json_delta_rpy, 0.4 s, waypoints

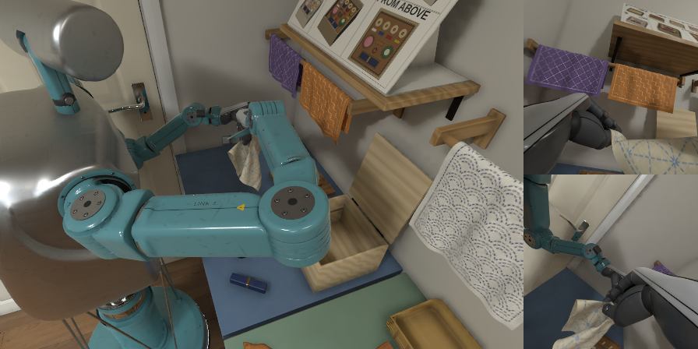R 445 -36 307, 8 24 -97, 29 92 25, 0, tips 16 46 121, 21 57 124, 4 54 123. L 556 60 262, 35 -86 -38, -88 -16 -45, 0, tips 13 -44 124, 22 -50 125, 4 -48 125. Base. Camera 105 -642 807, 41 63 -67, 84 -54 2

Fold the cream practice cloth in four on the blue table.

{"right": {"position": {"x": 2.3, "y": -4.5, "z": -6.3}, "rotation": {"roll": 3.2, "pitch": -1.3, "yaw": -1.2}, "thumb": {"thumb_x": 4.6, "thumb_y": 27.1, "thumb_z": -15.8}, "index": {"index_x": -1.3, "index_y": -22.5, "index_z": -11.1}, "middle": {"middle_x": 0.1, "middle_y": -8.0, "middle_z": -4.4}}, "left": {"position": {"x": 2.4, "y": 5.8, "z": 31.1}, "rotation": {"roll": 8.7, "pitch": -8.4, "yaw": 3.6}, "thumb": {"thumb_x": 6.7, "thumb_y": -35.3, "thumb_z": -20.8}, "index": {"index_x": -3.6, "index_y": 25.3, "index_z": -13.9}, "middle": {"middle_x": 1.4, "middle_y": 12.8, "middle_z": -7.6}}, "base": {"forward": 0.0, "left": 0.3, "turn_left": 0.0}}
